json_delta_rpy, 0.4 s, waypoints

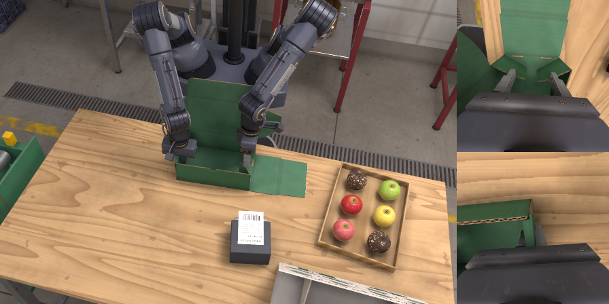R 477 -96 19, 1 0 -100, 1 -100 0, 9. L 450 137 99, 1 0 -100, 100 -1 1, 73. Base. Camera 1391 218 1246, -63 -10 -77, -18 98 2

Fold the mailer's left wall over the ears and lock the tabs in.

{"right": {"position": {"x": -0.9, "y": 0.1, "z": -13.4}, "rotation": {"roll": 0.1, "pitch": 0.1, "yaw": -0.1}, "grip": 0.00}, "left": {"position": {"x": -3.0, "y": 12.8, "z": -4.2}, "rotation": {"roll": 0.2, "pitch": 0.3, "yaw": 0.0}, "grip": 0.67}}
